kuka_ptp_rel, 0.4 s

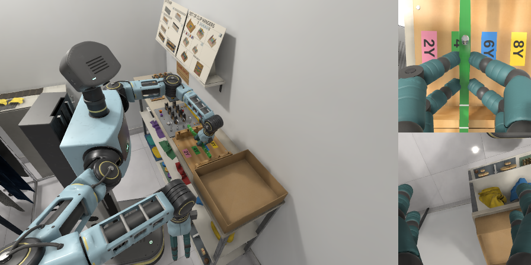R joints 47 118 -38 137 -69 84 117, 290 -376 214, 0 0 -100, 0 100 0, 112, tips 19 -66 131, 19 66 131, -19 66 131, -19 -66 131. L joints 93 17 -104 79 -90 101 78, 484 123 105, -11 39 -92, 96 28 1, 5, tips 19 10 130, 19 -11 130, -19 -11 130, -19 10 130. Torso joints 683. Base. Camera 260 -618 874, 20 71 -67, 98 -20 7

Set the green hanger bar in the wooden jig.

R: PTP_REL {A1 0.09, A2 0.07, A3 0.05, A4 -0.08, A5 0.14, A6 0.10, A7 -0.12}
L: PTP_REL {A1 -0.43, A2 -0.59, A3 -0.75, A4 -1.07, A5 0.41, A6 -0.68, A7 -0.48}
L: GRIP(0.0)
SET_torso({t1 -0.9})
